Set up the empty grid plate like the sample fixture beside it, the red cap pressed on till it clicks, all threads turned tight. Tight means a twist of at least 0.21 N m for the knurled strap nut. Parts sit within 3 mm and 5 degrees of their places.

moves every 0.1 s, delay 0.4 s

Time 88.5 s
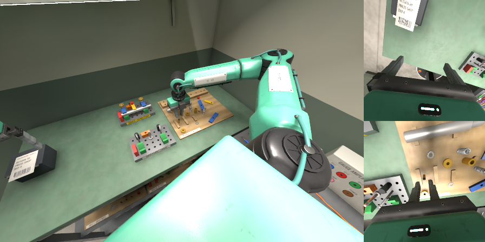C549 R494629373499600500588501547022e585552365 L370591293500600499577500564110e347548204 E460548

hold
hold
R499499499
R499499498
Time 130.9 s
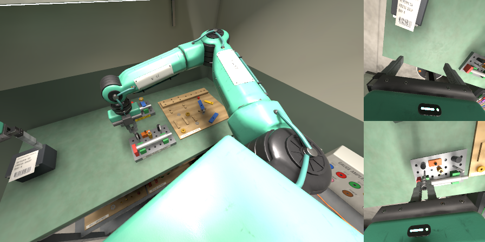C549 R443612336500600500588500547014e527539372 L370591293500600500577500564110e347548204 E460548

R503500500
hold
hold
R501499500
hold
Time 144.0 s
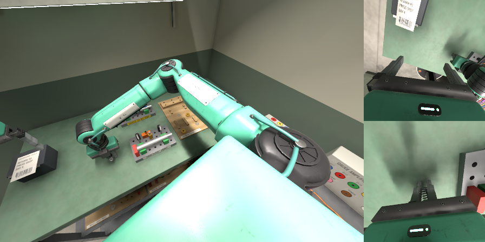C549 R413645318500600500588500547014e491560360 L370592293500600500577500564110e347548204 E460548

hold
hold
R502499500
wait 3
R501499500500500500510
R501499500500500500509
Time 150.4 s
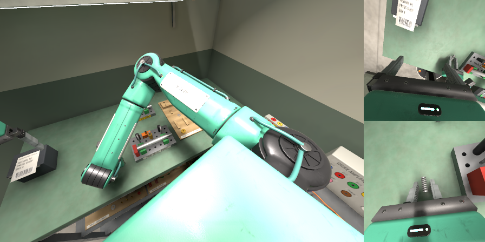C549 R416645314471579554588500547031e476550348 L370592293500600500577500564110e347548204 E460548

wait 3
R501494500
R501485499
R501480498496500498500
R500483495490500495500
R500490494485501491500
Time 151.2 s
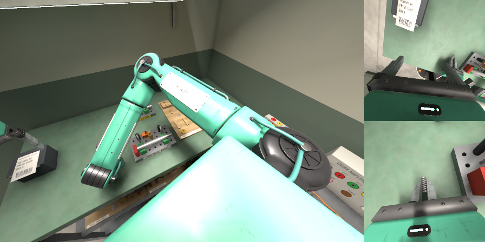C549 R416644314471579554588500547014e476550348 L370592293500600500577500564110e347548204 E460548

R500495493480500489500
R500498492477500488500
R501498492476500488500
R502498491477500488500
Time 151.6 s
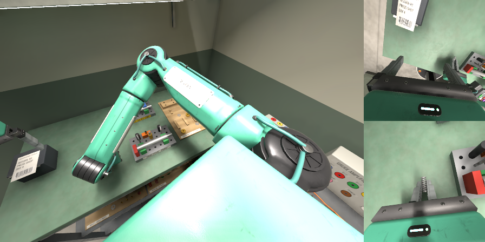C549 R416638313477587544588499547014e480546352 L370592293500600500577500564110e347548204 E460548

R502498490477500488500
R501498490477500488500
R500497491477500488500
R501497491477500488500
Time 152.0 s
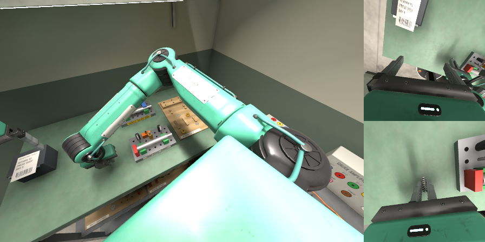C549 R415637309494599513588500547014e487550357 L370592293500600500577500564110e347548204 E460548

R501497490477500487500
R502497490477500487500
R502497491477500488500
R502497492477501488500
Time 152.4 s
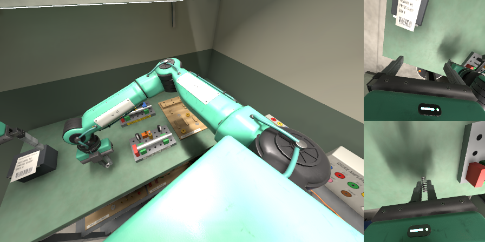C549 R415636305511597479588500547014e489560359 L370592293500600500577500564110e347548204 E460548

R501496493477501488500
R501498493480500489500
R500501493484500491500
R500506494490500494500
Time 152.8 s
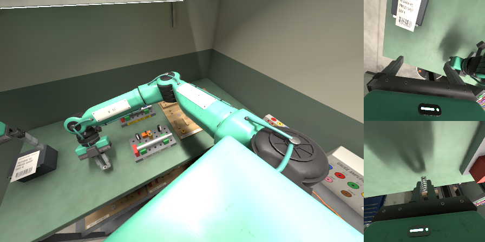C549 R415635302527581449588500547014e488572357 L370592293500600500577500564110e347548204 E460548

R500510497e493509492
R501510499e495504495
R501505500e497502497
Re498501498
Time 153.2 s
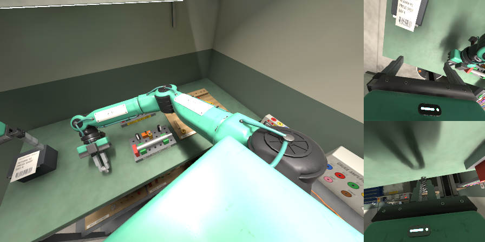C549 R414636299537562431588500547014e485582352 L370592293500600500577500564110e347548204 E460548

hold
hold
hold
hold
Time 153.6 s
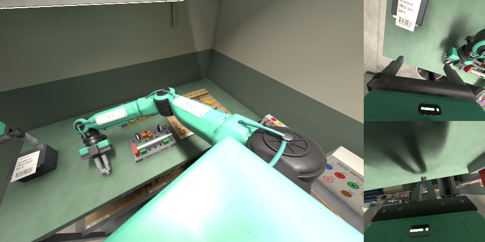C549 R414638299537562431588500547014e484583351 L370592293500600500577500564110e347548204 E460548

hold
R501503500
R501507500499500501500
R502508499
R502506500
R501503500
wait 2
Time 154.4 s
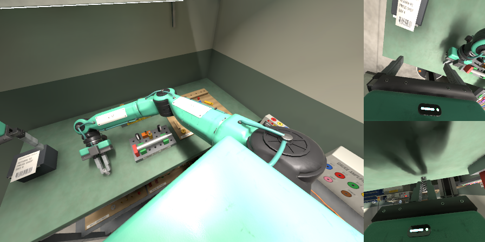C549 R414640299536562430588501547014e484584351 L370592293500600500577500564110e347548204 E460548

R501500500501500500517
hold
hold
R502499499
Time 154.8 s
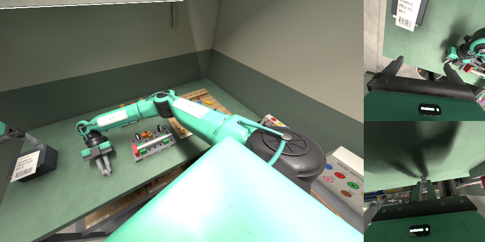C549 R414642299536562430588501547014e484585351 L370592293500600500577500564110e347548204 E460548

R502494499
R502484500
R501476500501500501500
R502472499504500502500
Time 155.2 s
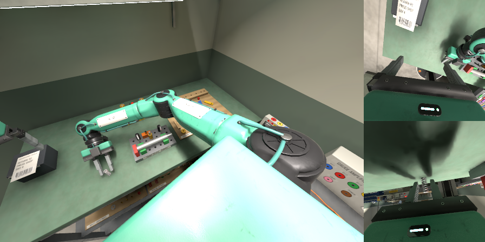C549 R414642299537562431588500547031e484585350 L370592293500600500577500564110e347548204 E460548

R502477498509500505500
R502487499516500509500
R501495500521500512500e503467509
R501497501522500512500
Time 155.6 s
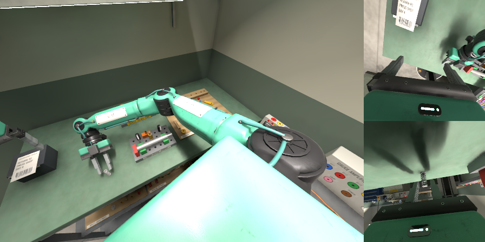C549 R414635299536563431588500547031e485580353 L370592293500600500577500564110e347548204 E460548

R501496501522500512500
R501497500522500512500
R501497501523500512500
R501497501523499512500
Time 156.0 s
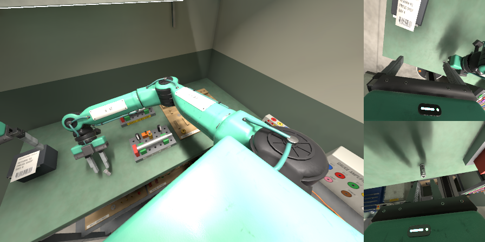C549 R414630299526582449588500547031e487567357 L370592293500600500577500564110e347548204 E460548

R500498501520499511500
R500499501516500509500
R501502502511500506500
R502506500505500503500
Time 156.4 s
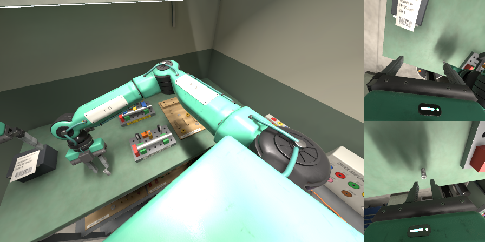C549 R414629299511597479588500547031e486553357 L370592293500600500577500564110e347548204 E460548

R502507499
hold
R502500499
hold
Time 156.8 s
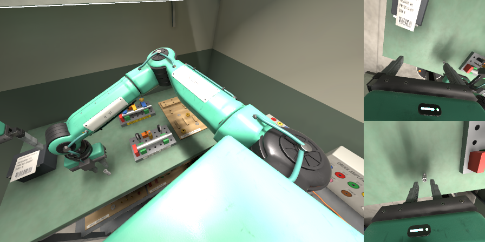C549 R414630300500600500588500547031e484548355 L370592293500600500577500564110e347548204 E460548

hold
hold
hold
hold
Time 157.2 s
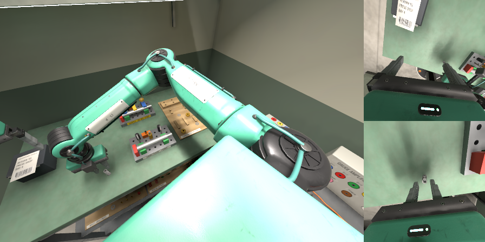C549 R414632299500600500588500547031e484548355 L370592293500600500577500564110e347548204 E460548

R501499500
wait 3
R502506499500500500496
R502513499
R502519499
R502519500
R501515500
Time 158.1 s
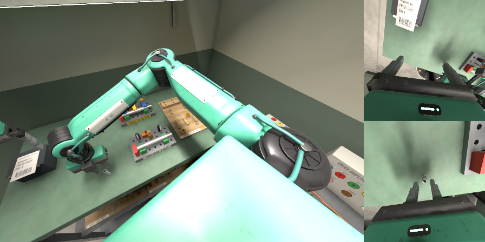C549 R414632299500600500588500547029e483549355 L370592293500600500577500564110e347548204 E460548

R501509500
R501504500
hold
hold
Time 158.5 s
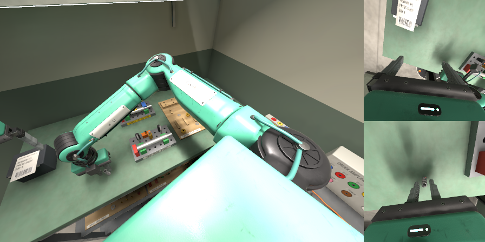C549 R414640299500600500588500547027e482554354 L370592293500600500577500564110e347548204 E460548

hold
hold
R502499500500500500473
hold
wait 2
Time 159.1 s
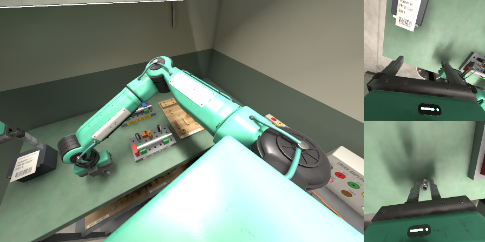C549 R414642299500600500588500547027e482554354 L370592293500600500577500564110e347548204 E460548

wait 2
R501494499
R501485499
R502473501e503482501
R504461503
R507453507
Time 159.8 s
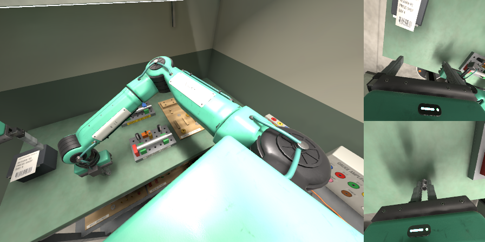C549 R414641299500600500588500547014e482554354 L370592293500600500577500564110e347548204 E460548

R512451513
R518455521
R524463529
R529475535
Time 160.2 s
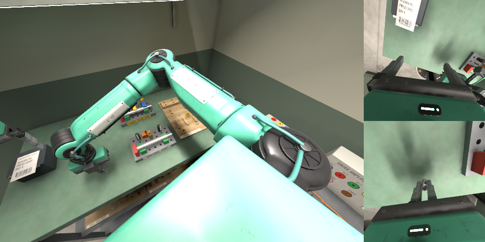C549 R415629300500600500588500547014e486545356 L370592293500600500577500564110e347548204 E460548

R532487539
R534495541e545498519
R534499543e546500517
R532501540e543503514
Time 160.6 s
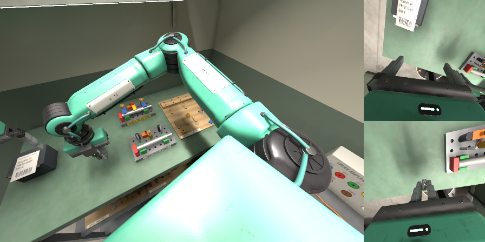C549 R423612310500600500588500547014e500537363 L370592293500600500577500564110e347548204 E460548

R529504534e538505511
R522505525
R512506514
R505506506
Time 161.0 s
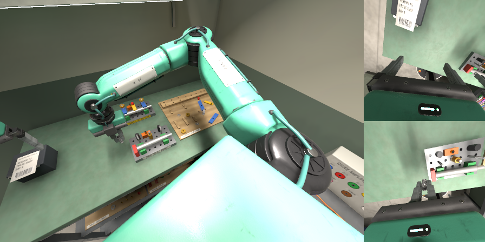C549 R436610327500600500588500547014e519537370 L370592293500600500577500564110e347548204 E460548

hold
hold
hold
hold
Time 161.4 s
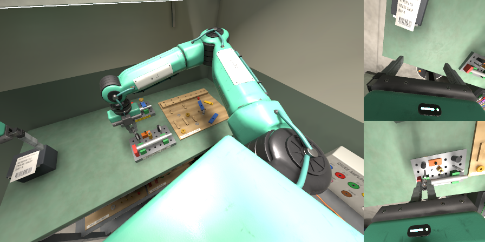C549 R443613336500600500588500547014e527538372 L370592293500600500577500564110e347548204 E460548

hold
hold
hold
hold
R501504498
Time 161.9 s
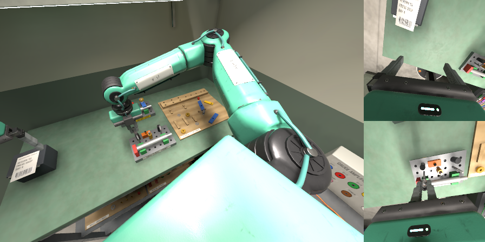C549 R443613336500600500588500547014e527539372 L370592293500600500577500564110e347548204 E460548

R501508498
R501509499
R501507500
R501509499
R501512499
R501513499
R501512499
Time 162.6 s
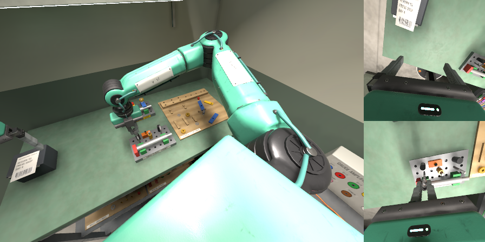C549 R443616336500600500588500547014e527540372 L370592293500600500577500564110e347548204 E460548

R502507499
R502502499
hold
hold
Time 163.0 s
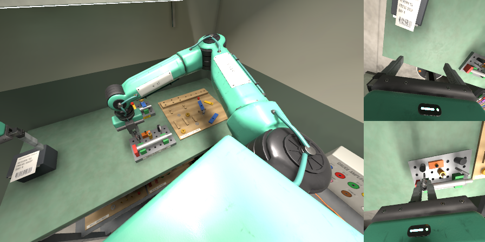C549 R443621336500600500588500547014e526543372 L370592293500600500577500564110e347548204 E460548

R501506499
R501513499
R501518499
R501519499
R501519499e495509500
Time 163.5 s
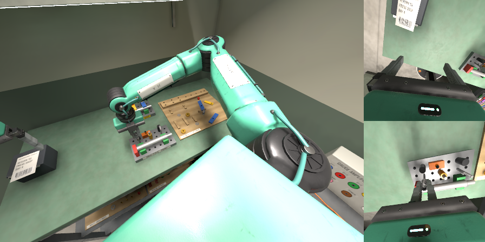C549 R444623336500600500588500547014e526544372 L370592293500600500577500564110e347548204 E460548

R501517499
R501513499
R501508499
R501503499
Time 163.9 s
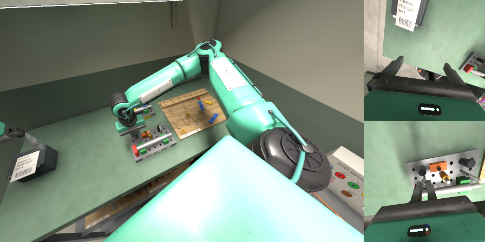C549 R443631336500600500588500547014e524548372 L370592293500600500577500564110e347548204 E460548

hold
hold
R501500499500500500513
hold
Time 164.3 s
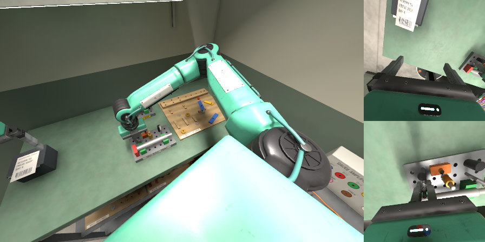C549 R443636336500600500588500547014e523550373 L370592293500600500577500564110e347548204 E460548

hold
hold
R501497500
R501489500
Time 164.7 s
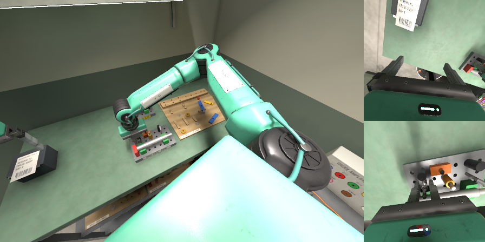C549 R443636336500600500588500547027e523550373 L370592293500600500577500564110e347548204 E460548

R501478500
R503463502
R507454505500501500500
R514453510500504500500e522476500
R521460515500509500500e528479500
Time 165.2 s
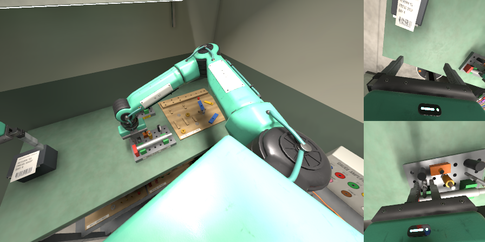C549 R444633336500600500588500547027e524548372 L370592293500600500577500564110e347548204 E460548

R525470520500517500500
R528481522499524500500
R532490525499527500500
R536495528500528500500
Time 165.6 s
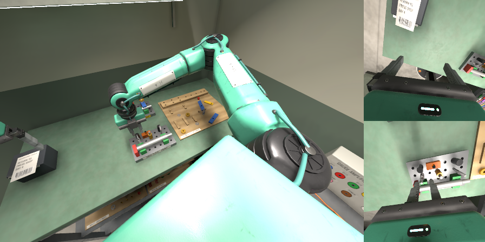C549 R447615339500600500590500544027e534539373 L370592293500600500577500564110e347548204 E460548

R538498530501527500500e543502497
R539500531501527500500e543502495
R539500531500527500500e542504493
R540501531500527500500
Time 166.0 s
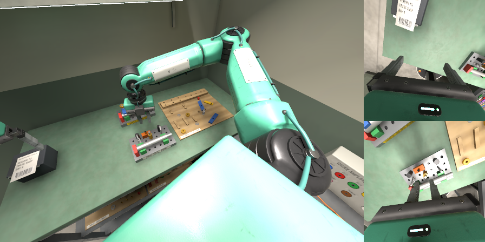C549 R459608349500600499599500511027e551538372 L370592293500600500577500564110e347548204 E460548

R540501531500528499500
R539501531500528499500
R539500531500527500500
R539500531500527500500e534507487
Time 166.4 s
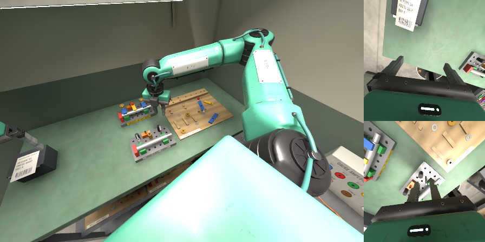C549 R475608362499600500596501472027e570539369 L370592293500600500577500564110e347548204 E460548

R539500531501527500500
R539500531501527499500
R539501530500527499500
R539500530500527500500
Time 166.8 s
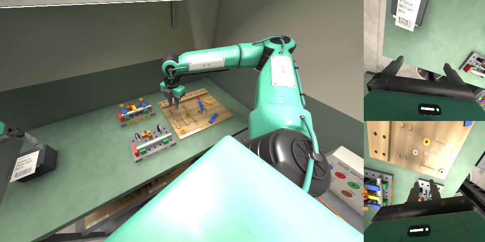C549 R491609375499600499577500436027e586544364 L370592293500600500577500564110e347548204 E460548

R539500530501527500500
R539500530501527499500
R538500530500527499500e513503491
R538501531500527500500
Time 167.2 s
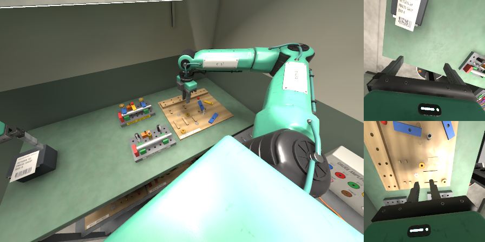C549 R508609388499600499546500411027e597548358 L370592293500600500577500564110e347548204 E460548

R538501530501527500500
R537503528501527500500
R533507526501527499500
R529513523500526499500
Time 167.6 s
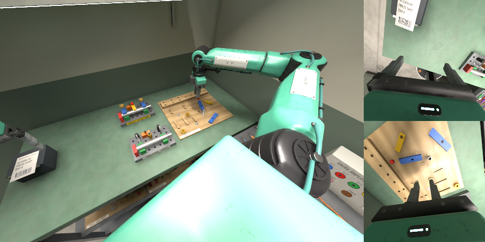C549 R524610402500600499508499400027e605551353 L370592293500600499577500564110e347548204 E460548

R526522520500522500500
R523531517501516500500
R517538512501508499500
R510539507
